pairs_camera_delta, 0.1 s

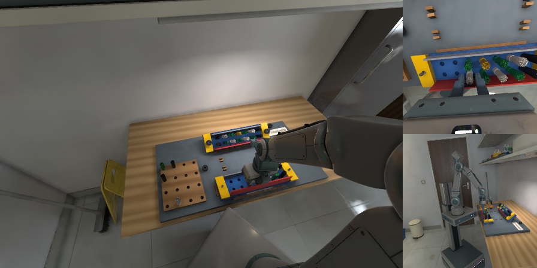R 206 189 606, 0 64 77, 97 -18 15, 25. Base. Head 40 50. Camera 671, 0 -64 -77

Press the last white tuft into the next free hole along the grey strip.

position x=+0 y=-8 z=-9 rotation rx=-0.2 ry=+0.0 rz=+0.0 grip=+6 | base forward=+0 left=+0 turn_left=+0.0
